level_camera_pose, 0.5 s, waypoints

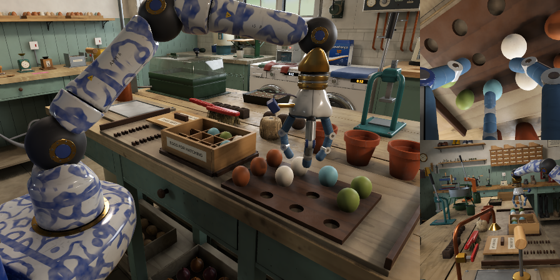R 207 280 609, -3 99 -11, 22 11 97, 58, tips 0 -37 146, 32 19 147, -32 19 147. Base. Camera 386, -1 36 93, 100 2 0
R552570402497599489522511597058t500500500i500500500m500500500 B500500500

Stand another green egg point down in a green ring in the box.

R568574384496599485524516596058i500501500
